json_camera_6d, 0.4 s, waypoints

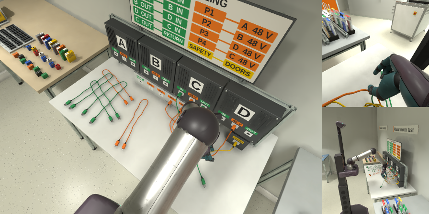R 233 214 862, 53 54 66, -14 82 -56, 17, tips 15 25 124, 15 69 125, 6 43 74, -10 40 66, -21 39 59. Base. Camera 1760, 3 -56 -83
{"arm": {"position": [0.233, 0.214, 0.862], "rotation": [0.837, -0.208, -0.506, -0.136, 0.817, -0.561], "gripper": 0.017, "thumb": [0.015, 0.025, 0.124], "index": [0.015, 0.069, 0.125], "middle": [0.006, 0.043, 0.074], "ring": [-0.010, 0.040, 0.066], "little": [-0.021, 0.039, 0.059]}, "base": [0.000, 0.000, 0.000]}

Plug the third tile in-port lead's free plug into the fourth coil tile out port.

{"arm": {"position": [0.210, 0.255, 0.875], "rotation": [0.670, 0.105, -0.735, -0.606, 0.649, -0.459], "gripper": 0.017, "thumb": [0.015, 0.024, 0.124], "index": [0.015, 0.069, 0.125], "middle": [0.006, 0.044, 0.074], "ring": [-0.010, 0.040, 0.066], "little": [-0.021, 0.039, 0.059]}, "base": [0.000, 0.000, 0.000]}
